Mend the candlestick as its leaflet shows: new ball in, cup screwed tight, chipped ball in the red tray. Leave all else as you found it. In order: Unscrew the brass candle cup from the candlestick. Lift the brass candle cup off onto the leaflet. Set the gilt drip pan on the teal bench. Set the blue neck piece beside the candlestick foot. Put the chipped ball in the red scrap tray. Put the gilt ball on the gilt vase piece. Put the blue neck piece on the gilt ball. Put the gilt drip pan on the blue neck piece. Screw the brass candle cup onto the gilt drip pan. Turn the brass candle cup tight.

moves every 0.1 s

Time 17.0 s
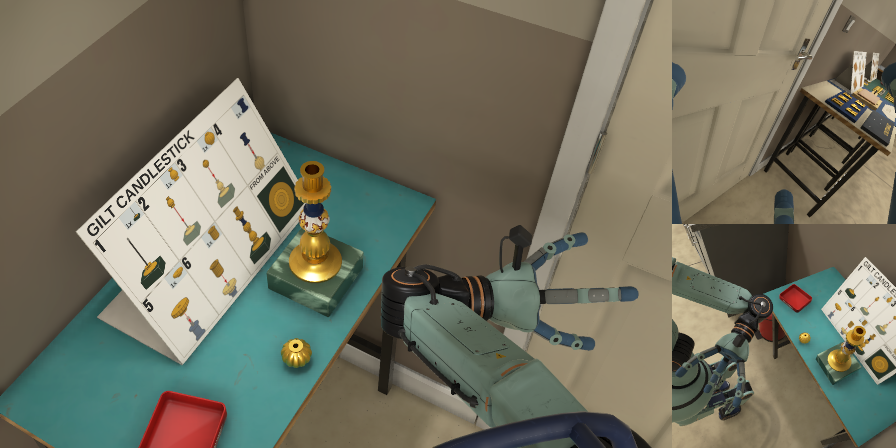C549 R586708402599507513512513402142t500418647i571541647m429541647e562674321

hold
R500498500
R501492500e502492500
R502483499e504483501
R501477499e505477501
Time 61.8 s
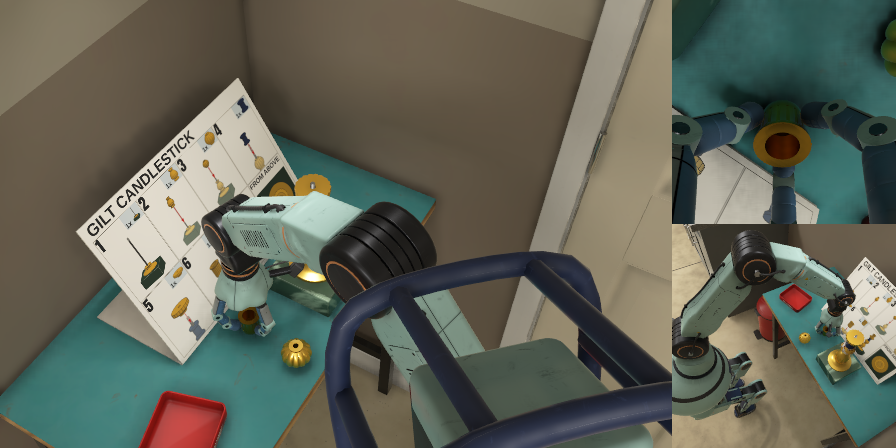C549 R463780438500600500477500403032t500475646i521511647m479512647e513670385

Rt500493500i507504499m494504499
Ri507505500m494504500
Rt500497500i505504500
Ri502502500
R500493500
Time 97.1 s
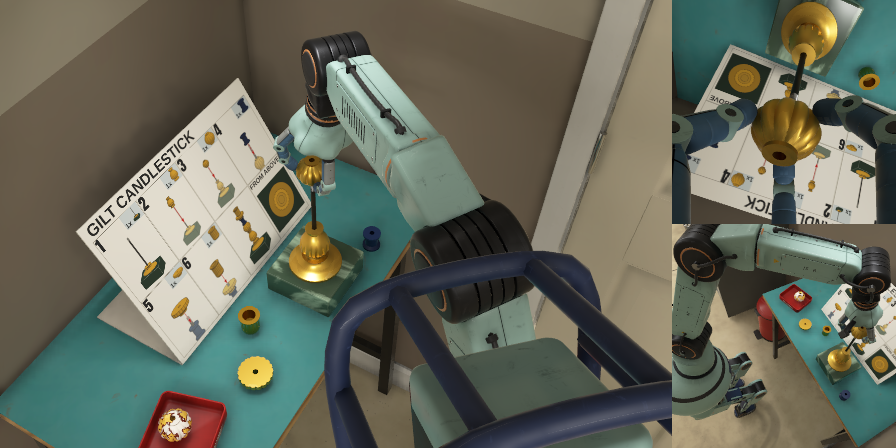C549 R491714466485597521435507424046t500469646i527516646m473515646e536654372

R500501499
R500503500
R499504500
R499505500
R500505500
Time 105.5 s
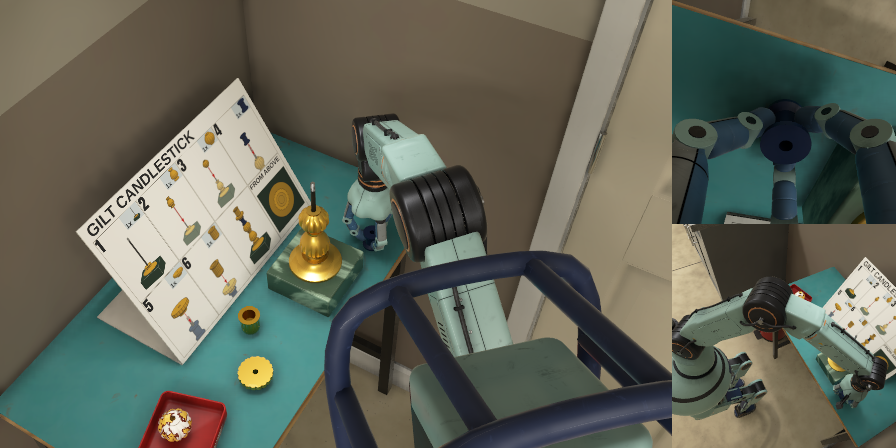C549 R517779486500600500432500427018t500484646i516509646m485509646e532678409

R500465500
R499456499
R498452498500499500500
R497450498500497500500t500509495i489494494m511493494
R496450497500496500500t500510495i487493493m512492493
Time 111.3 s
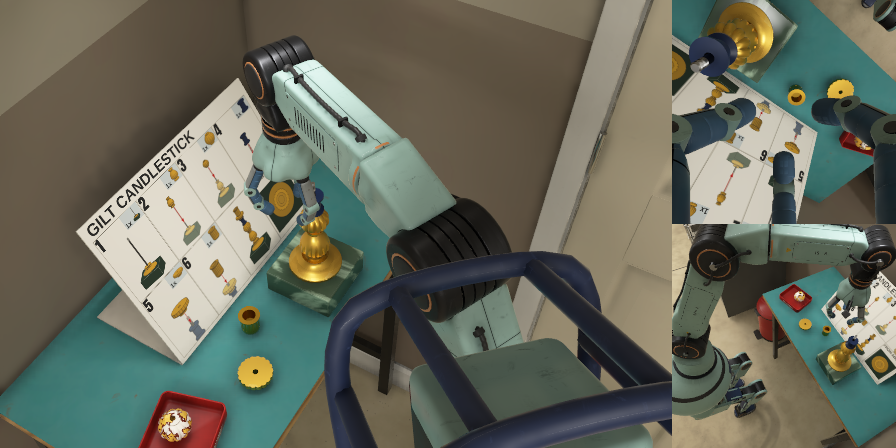C549 R482717446500600501464500407051t500466646i529517646m471516647e530657375

R481519460500491500500
R483528464499492500500
R485536470499493500500
R487541474499494500500
R488543476500495501500
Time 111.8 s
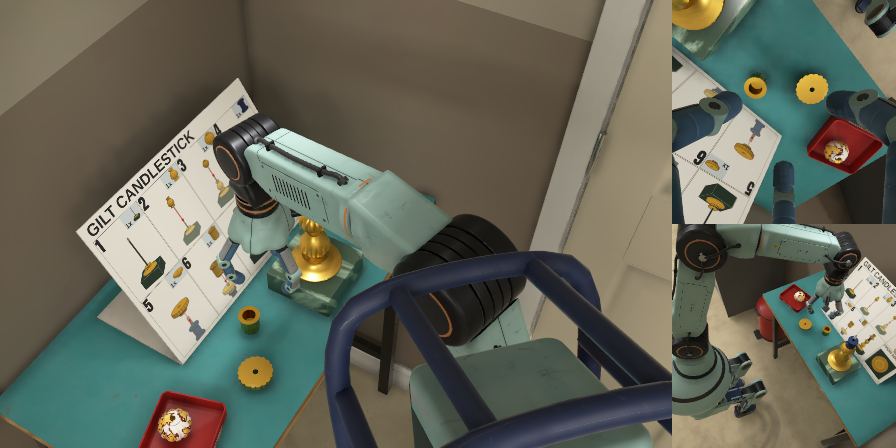C549 R473735428501600500477500403069t500458646i537521646m463521647e532654366

R489543478500495501500
R490544478500494500500
R489543478500494500500
R490544478500495501500
R492544483500496501500
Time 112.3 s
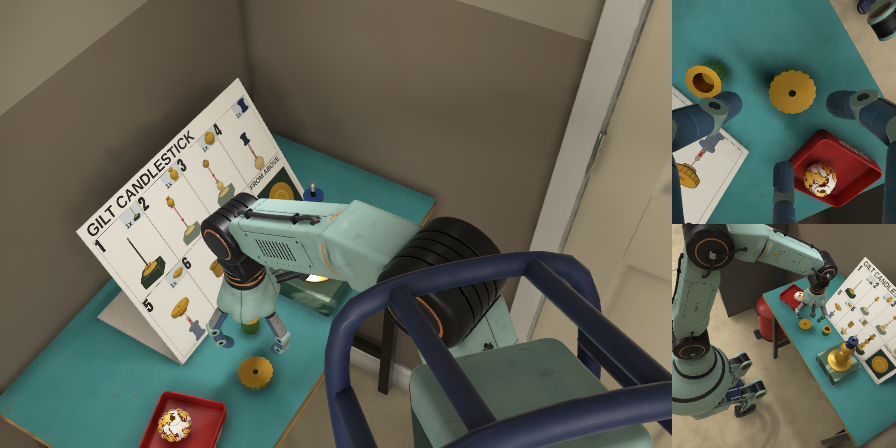C549 R468760416500600500487500401069t500458646i537521646m463521647e528655366

R494541488500497500500
R496532493
R499522497
R500511499500500501500
R500503500
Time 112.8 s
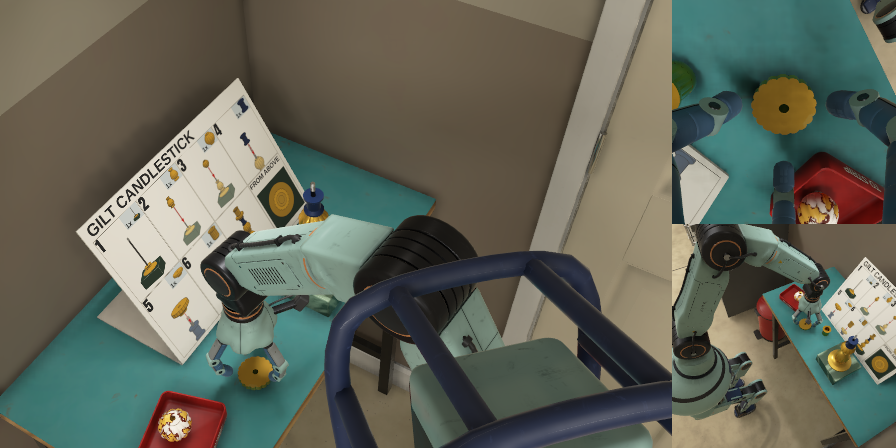C549 R466772413500600500489500401069t500458646i537521646m463521647e522658370

hold
hold
R500511500
R500521500
R500522500
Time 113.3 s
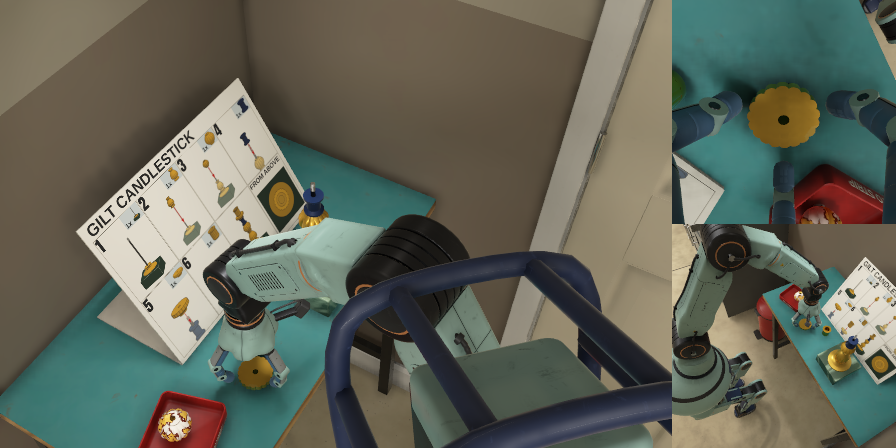C549 R466778414500600500489500401069t500458646i537521646m463521647e520660371

R500517500
R500509500
hold
R501500500
Rt500505500i496498500m504498500
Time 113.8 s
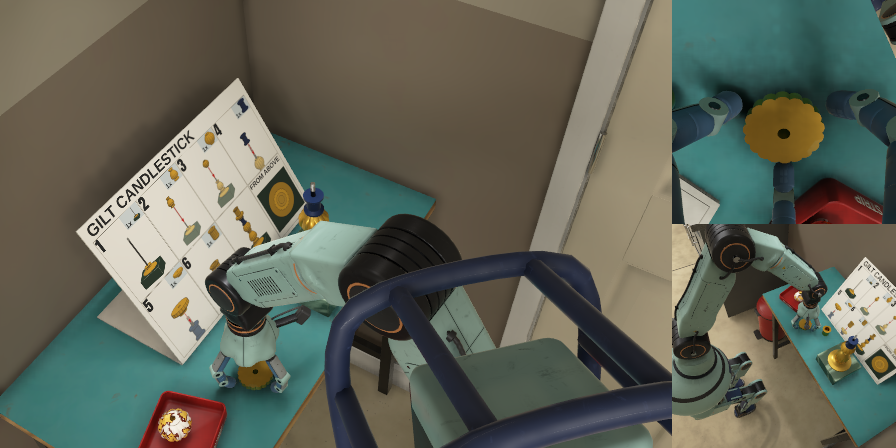C549 R467782414500600500489500401069t500458646i537521646m463521647e518661373

R500500500
Rt500505500i496498500m504498500
Rt500505500i496498500m504498500
Rt500505500i496498500m504498500
Rt500505500i496498500m504497500
Rt500501500i499499500m502499500
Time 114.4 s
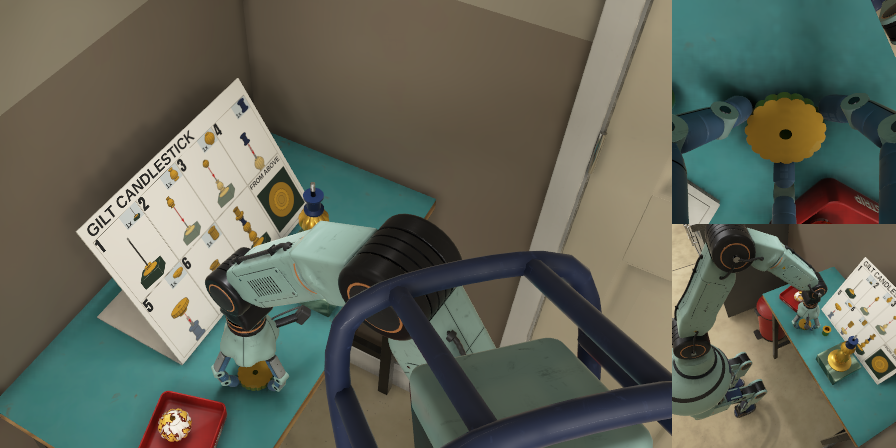C549 R467782414500600500489500401056t500465647i532518647m468519647e518661373

Rt500505499i493496498m507496498
Rt500510497i487492496m513492496
Rt500513496i484491494m516490494
Ri485491495
hold
Ri486492495m515491495
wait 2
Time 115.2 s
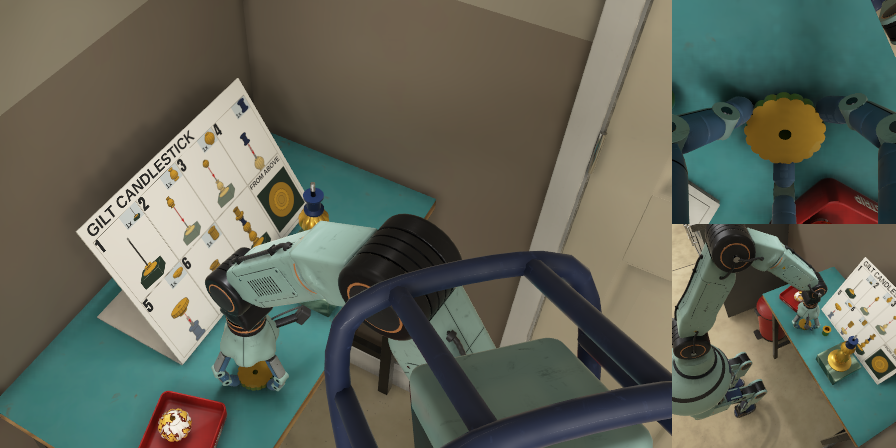C549 R467782414500600500489500401053t500466646i530517646m470518646e518661373

R500489500
R500476501
R501464502
R502457505
R505453510499503500500
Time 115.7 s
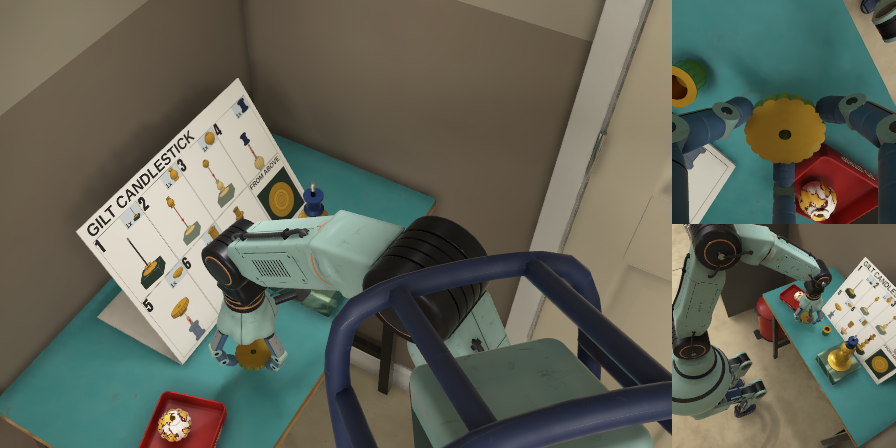C549 R467767415500600501489501401053t500466646i530517646m470518646e524657368

R507452514499506500500
R508454517500507499500
R509456519500507499500
R510456521500508500500
R510456521500508500500
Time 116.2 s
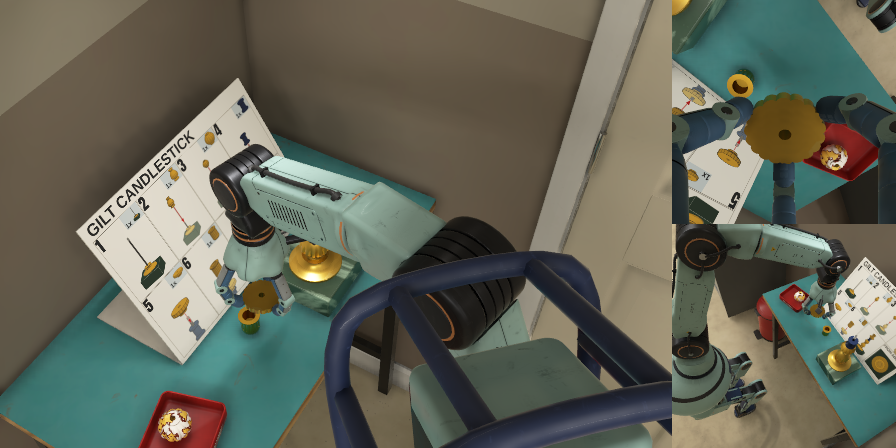C549 R472742424499600500476500403053t500466646i530517646m470518646e531653365

R509457521500508499500
R510456522500508499500
R511459524500507500500
R513462528500508500500
R516470534500508499500
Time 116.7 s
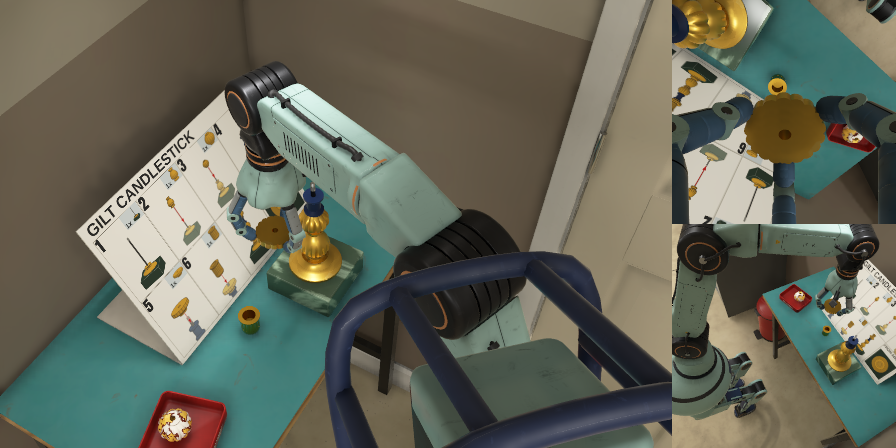C549 R479716439499600500460500408053t500466646i530517646m470518646e532654368

R518478539500507499500
R520488543500506500500
R521496544500505500500
R519502541500504500500
R516506534500504500500
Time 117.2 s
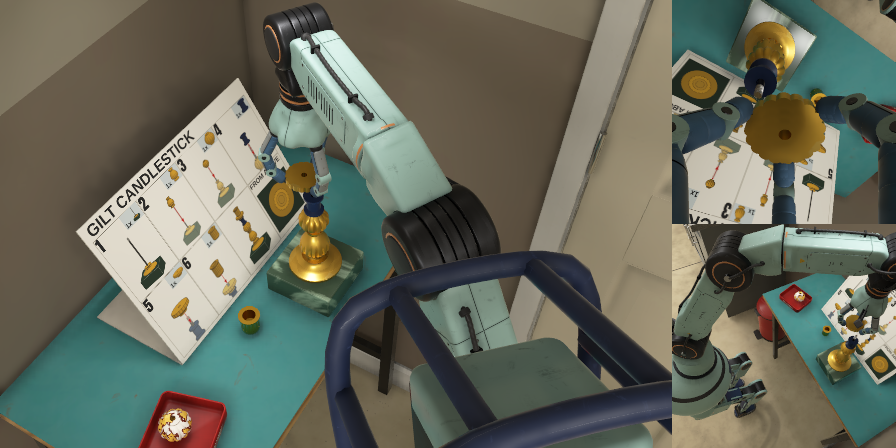C549 R489712462499600499451499413053t500466646i530517646m470518646e529661384

R510511521
R505514510
R501509503
hold
hold
R500500500
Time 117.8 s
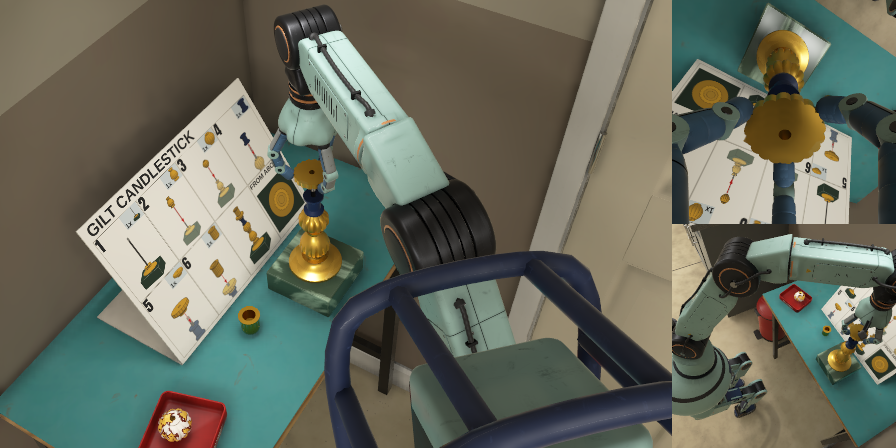C549 R491717466500600500450499413053t500466646i530517646m470518646e529663388

R500502500
R500504500
R500505500
R500504500
R500504500
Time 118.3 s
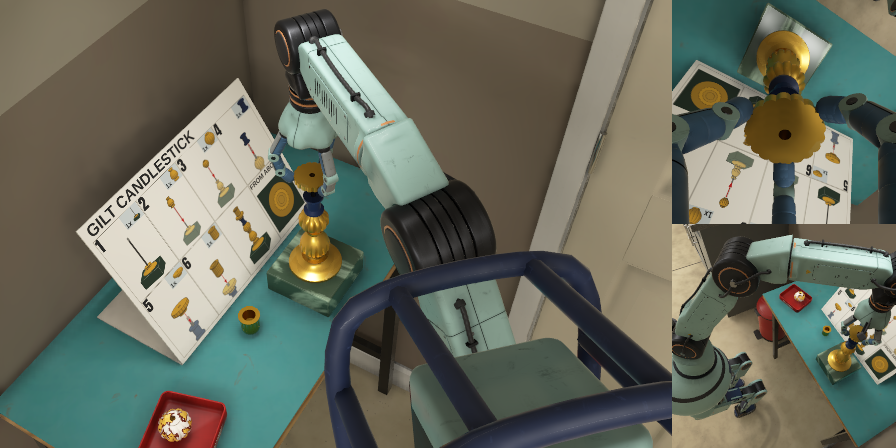C549 R491718466500600500450500413053t500466646i530517646m470518646e529663388

R500504500
R500503500
hold
hold
hold
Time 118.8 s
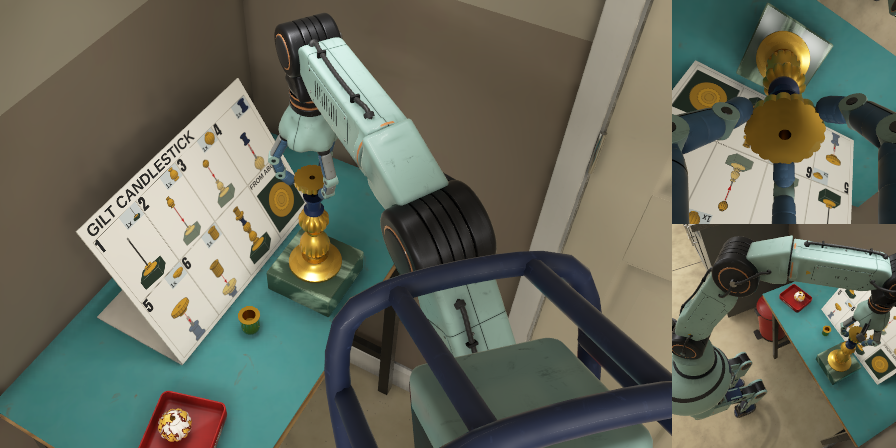C549 R491720466500600500450500413053t500466646i530517646m470518646e529663388

R500507500
R500514500
R500513499
R500509499t500509497i489494497m511492496
R500505500t500503499i496498499m504497499
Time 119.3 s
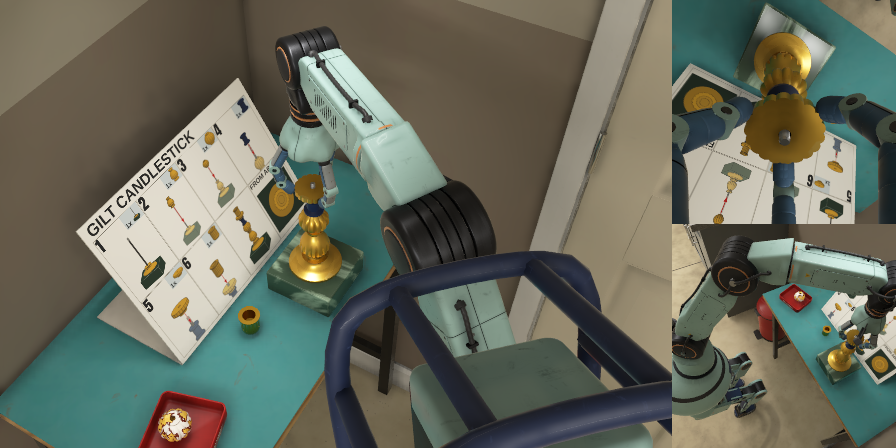C549 R491725466500600500450500413053t500466646i530517646m469517646e529663387

Rt500499500i501501500m499501500
Rt500497500i503502500m498502500
Rt500495500i504502500m496503500
Rt500492500i506503500m494503500
Rt500494500i504502500m496502500
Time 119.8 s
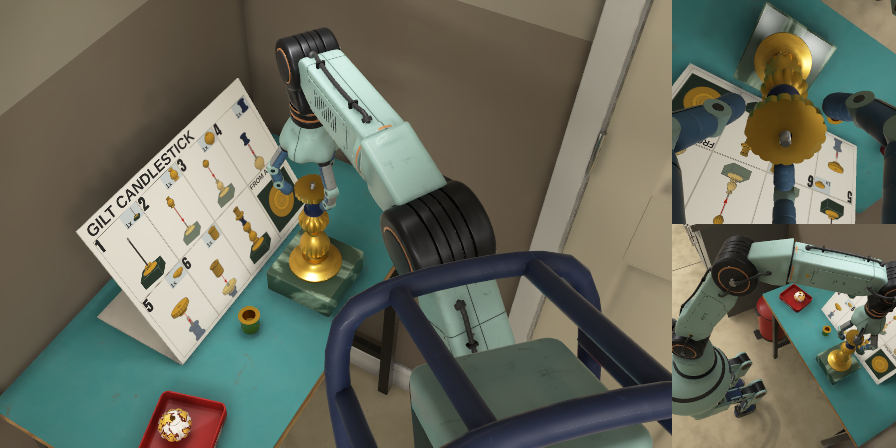C549 R491725466500600500450500413066t500459646i535520646m464521646e529663387

Rt500497500
hold
hold
R500488500
R499476499
R492476492500495500500
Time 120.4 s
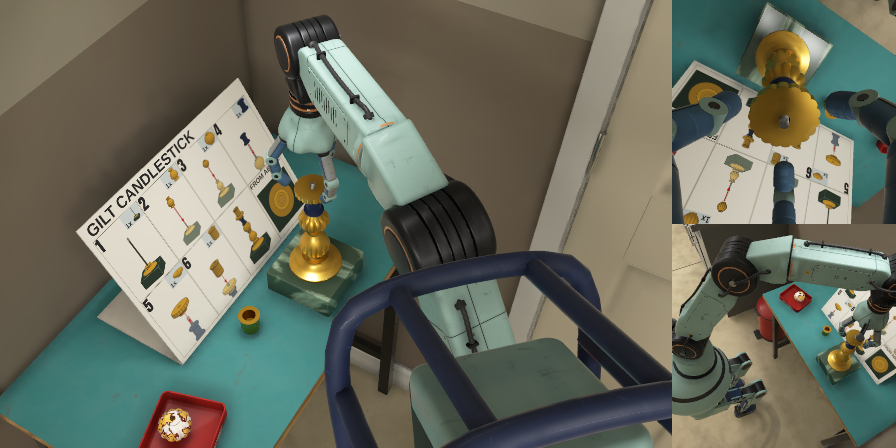C549 R491719465500600500451500413069t500457646i537521646m463521646e529663387

R483483484500488500500
R476491478500484500500
R473497475500482500500
R474502476500481500500
R475504477500481500500t500506500i495497500m505497500
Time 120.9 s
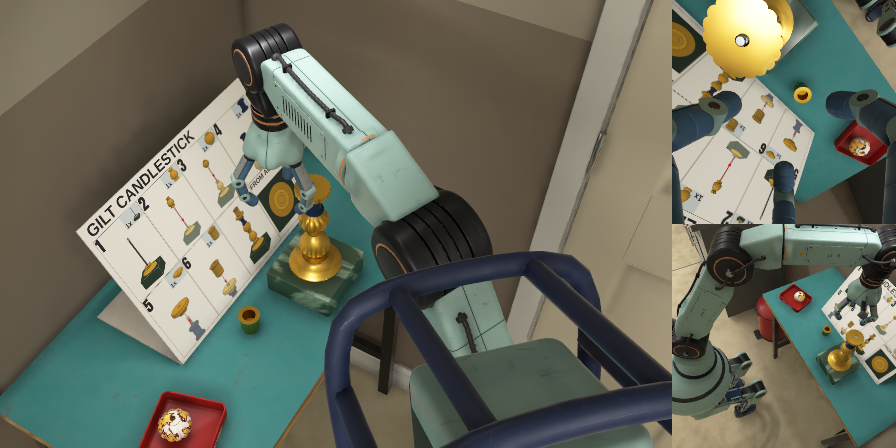C549 R478716453500600500481500402069t500458646i536521646m463521646e527661381

R477509479500482500500t500501500i499499500m502499500
R479515481500482500500t500505499i493496499m507496499
R482526482499481500500t500505500i496498500m504498500
R484536484499481501500t500504500m504498500
R487545488500482501500t500504501i497498501m503498501
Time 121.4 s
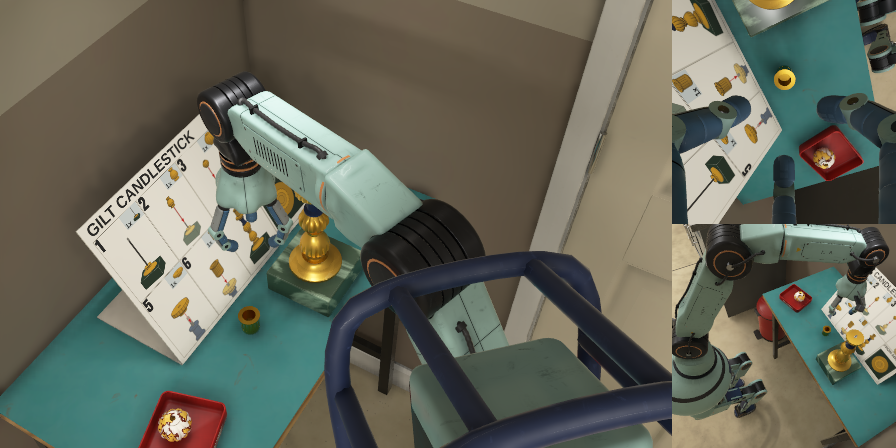C549 R468727443500600500513500401055t500464646i531518646m469518646e524660377

R491550491500482500500t500501500i500500501m501500500
R492552492500482500500t500505499i493496498m507496498
R492551493500483501500t500503500i498499500m502499500
R493551494500485501500t500504499i495497499m505497499
R495547496500489501500t500499501i501501501m499501501
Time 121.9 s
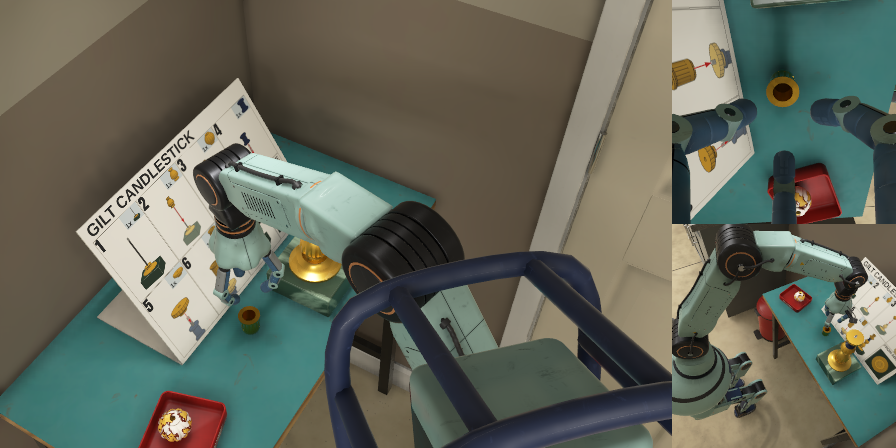C549 R463758439501600500546500411044t500469646i526515646m475515646e519663379

R498537497500494500500t500499501
R499525498m498501501
R500513499
hold
hold
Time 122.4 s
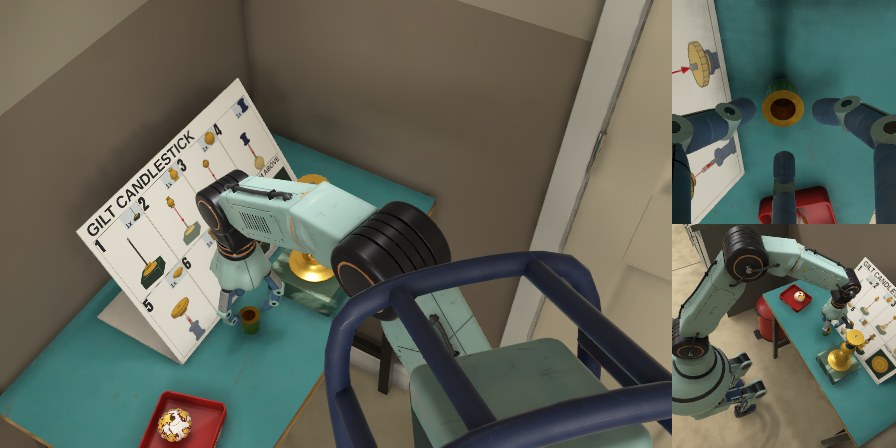C549 R463768438501600500549500413047t500468647i527516647m473516647e516666382

hold
R500509501
R500518501
R500523500500500501500
R500523500
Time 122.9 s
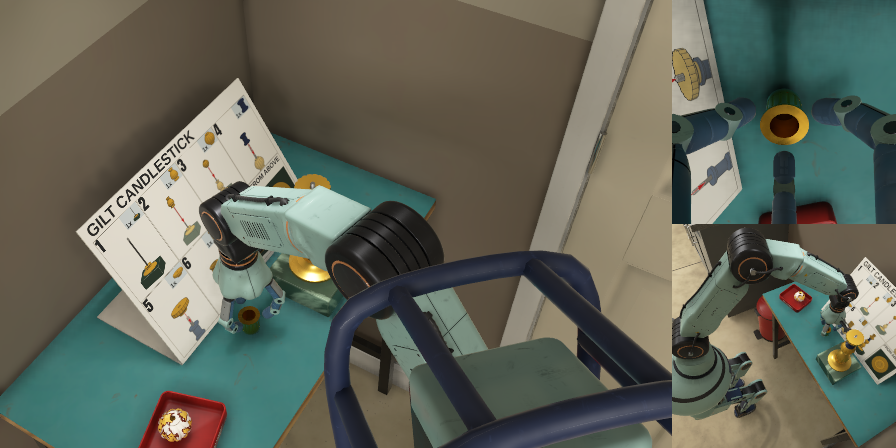C549 R463775438500600500549500413047t500468647i527516647m473516647e514668383

R500519500
R500513500
R500507500
hold
hold
Rt500506500i496497500m505497500
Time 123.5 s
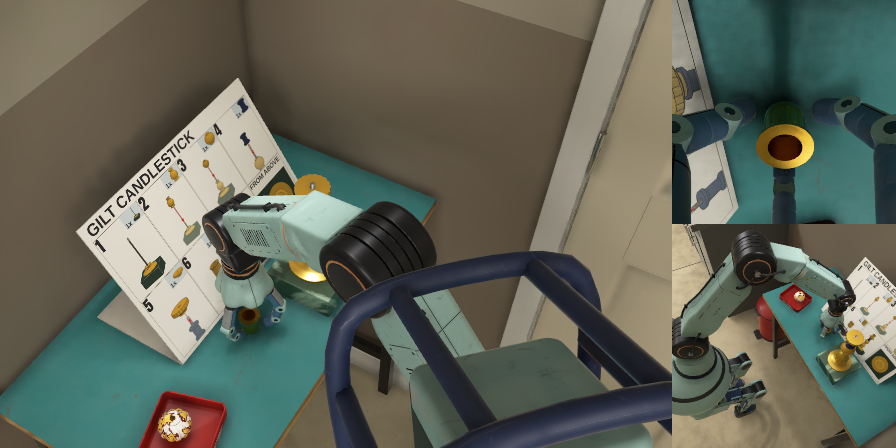C549 R463780438500600500549500413047t500468647i527516647m473516647e513670385

hold
Rt500506500i496497500
Rt500506500i496498500m505497500
Rt500506500i496498500m505497500
Rt500506500i496498500m501499500
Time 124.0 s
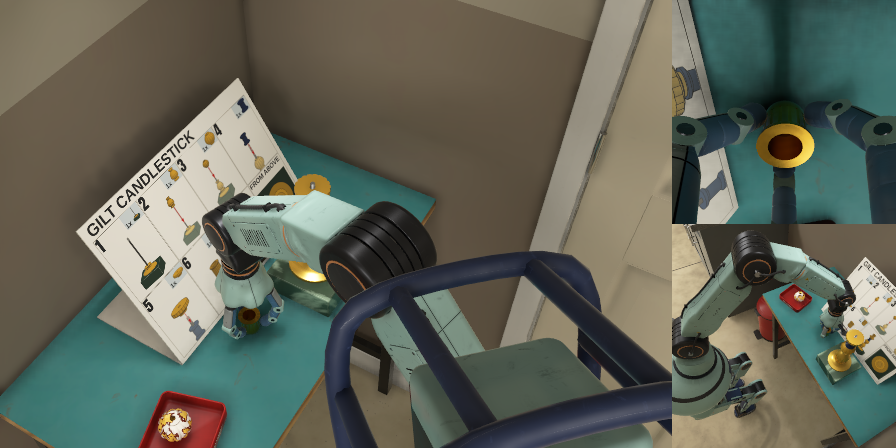C549 R462780438500600500549500413032t500477648i522512647m479512647e513670385

Rt500501499i498499500
Rt500506497i494497497m507495496
Rt500509496i490494495m513492494
Rt500510496i489494495m513492494
Rm512493495
hold
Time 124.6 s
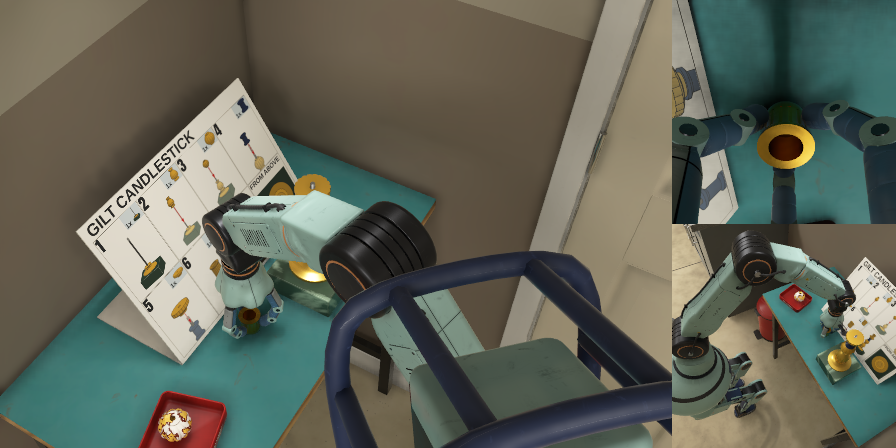C549 R463780438500600500549500413029t500479647i520512646m480512646e513670385

hold
R500488500
R501474500
R502461501
R502453502t500510496i489494495m513493495
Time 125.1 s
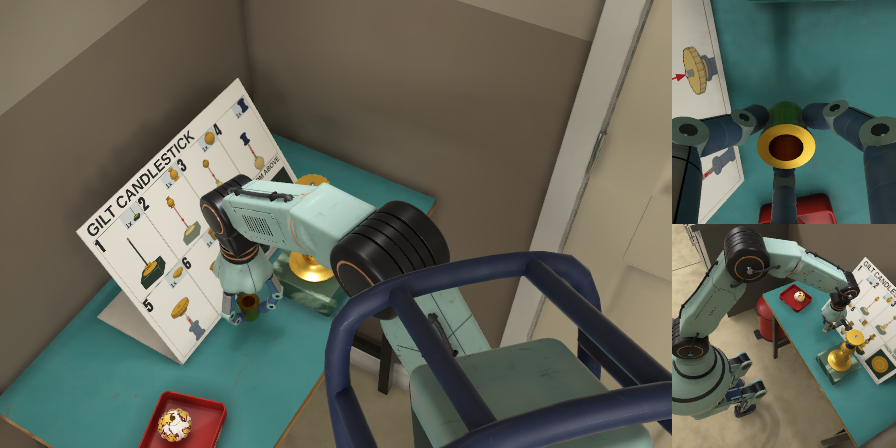C549 R463768439499600500549501413029t500479647i520512646m480512646e516667382

R502449503500503500500t500511495i487493494m514492494
R504449503500505500500t500512495i486492493m515491493
R506449505500506499500t500512495i485492493m516490492
R507448506500507499500
R506449506500507500500
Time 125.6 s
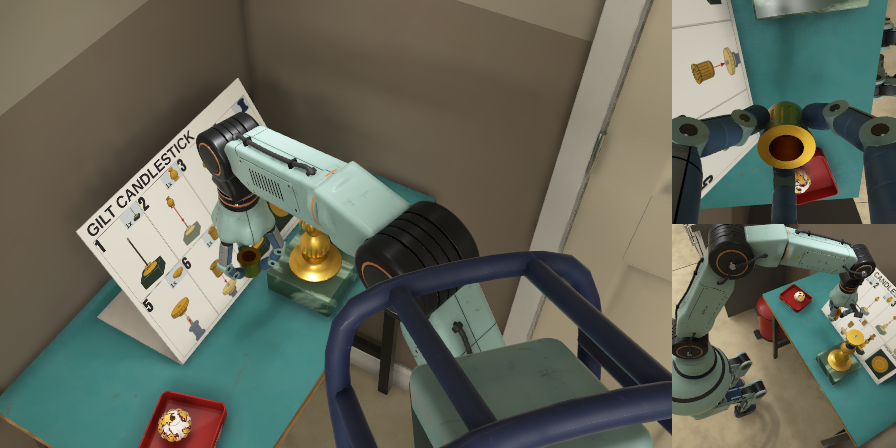C549 R466739441500600501539501408029t500479646i520512646m480512647e522661377

R506448506499506500500
R508449508499506500500
R511452511500507499500
R519459518500507499500
R526468525500506500500
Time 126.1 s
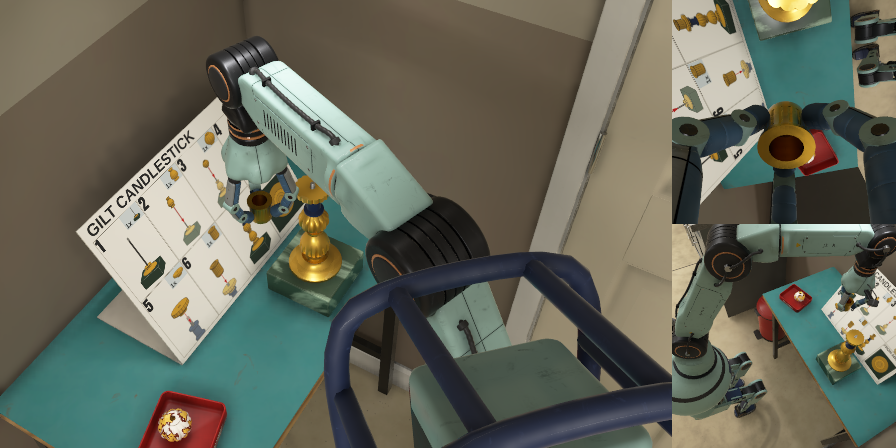C549 R472716447500600501529501404029t500479646i520512646m480512647e525660378

R533481531500505500500
R536492534500504500500
R534500532500504500500
R528504527500503499500
R518510517500502499500
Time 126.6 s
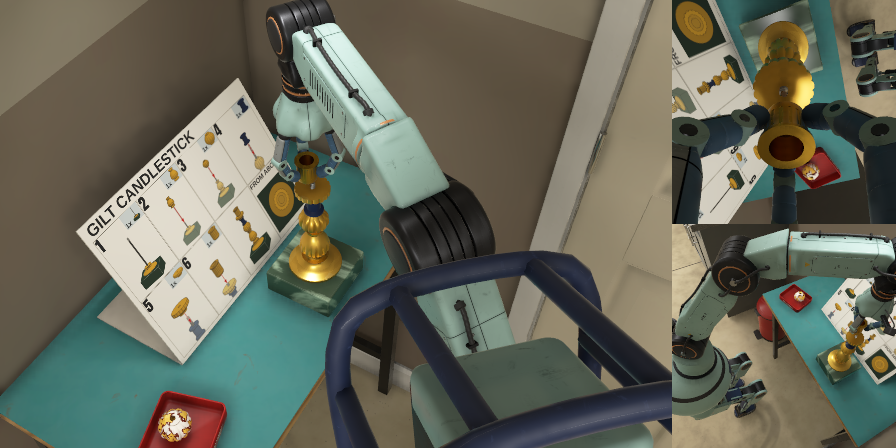C549 R490712465500600500521500402029t500479646i520512646m480512647e529663387

R509514509
R503509502
hold
R500500500
hold
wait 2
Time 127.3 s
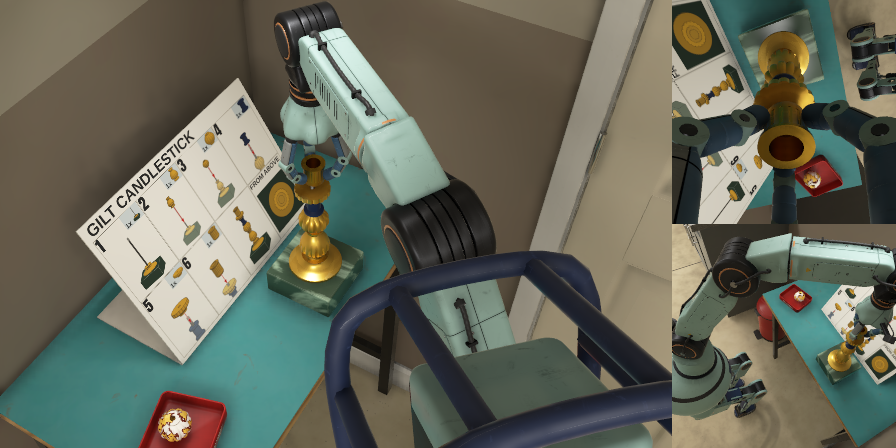C549 R491715466500600500520500402029t500479646i520512646m480512647e529663388

R499501499
R498503499
R498504500
R499504500
R500505500
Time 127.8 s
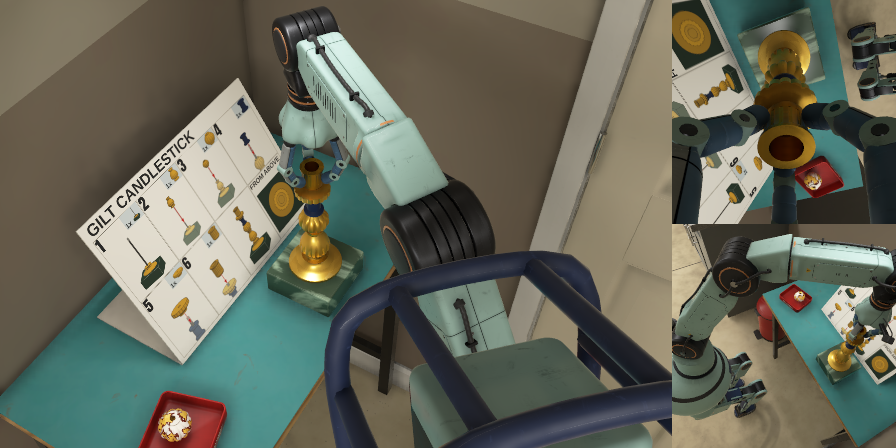C549 R491717466500600500520500402029t500479646i520512646m480512647e529663388

R500505500
R500500500
hold
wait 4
R500500500500501500500
R500500500500508500500t500514494i481491491m519490491
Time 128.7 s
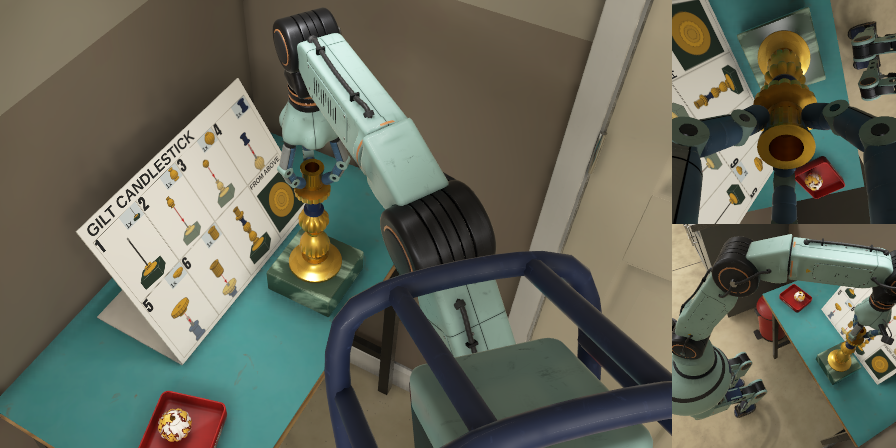C549 R491718466500600500518500402029t500479646i520511646m480512646e529663388

R500500500500517500500t500515493i480490490m520489490
R500500500500532500500
R500500500500546500500m519488490
R501500500500552500500i480491490
R501500500500552500500
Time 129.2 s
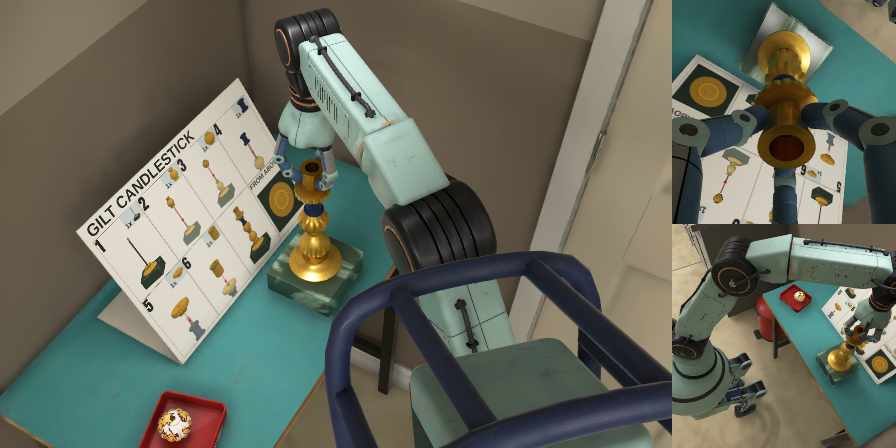C549 R491718466499600500447500416028t500479646i520511646m481512646e529663388

R500500500500552499500
R500500500500553499500
R500500499500553500500
R501500499500553500500
R500500499500553500500
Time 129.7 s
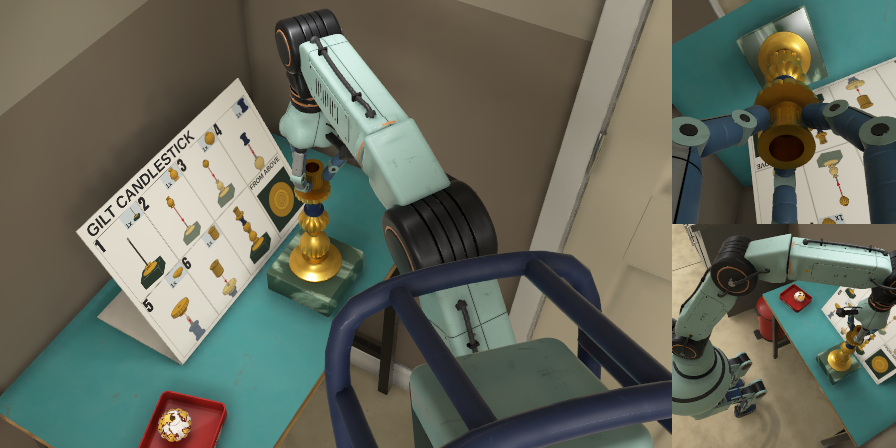C549 R491718466500600500400500500028t500480646i520511646m481512646e529662387

R500500499500553500500
R500500499500553500500
R500500500500553499500
R500500500500552499500
R500500499500553500500
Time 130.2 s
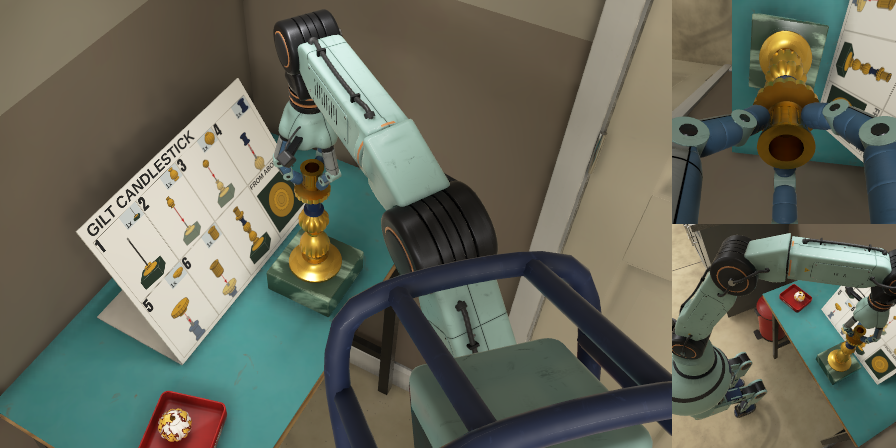C549 R491718465500600501446500584028t500479646i520511646m481512646e529662387

R500500499500553500500
R500500500500553500500
R499500500500553500500
R499500500500553500500i479492490
R500500500500552500500
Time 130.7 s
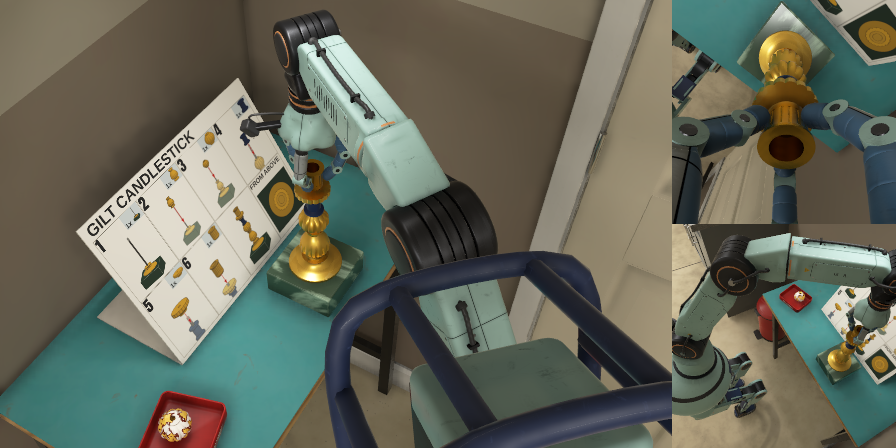C549 R491718465500600500541500591028t500479646i520511646m481512646e529662387

R500500500500553500500
R500500500500553500500
R500500500500553500500
R500500500500553500500
R500500500500553500500
